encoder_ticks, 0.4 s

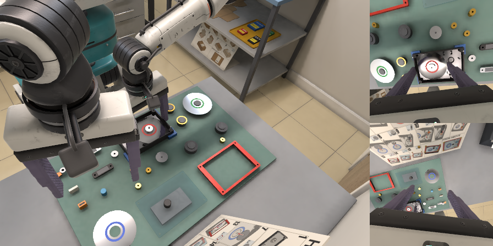R joints 114 25 -105 66 -68 96 -115, 557 -178 246, 0 0 -100, -43 -90 0, 105. L joints 94 15 -105 103 89 -83 85, 388 43 37, 1 13 -99, -6 -99 -13, 99. Torso joints 349. Base. Camera 767 -222 634, -42 46 -78, 66 75 9
3350,2329,859,2799,1271,3136,736,105,3114,2214,857,3222,3065,1103,3014,99,349,0,0,2048

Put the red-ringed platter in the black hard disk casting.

3350,2327,859,2796,1272,3137,737,105,3151,2268,880,3251,3103,1099,2982,99,348,0,0,2048
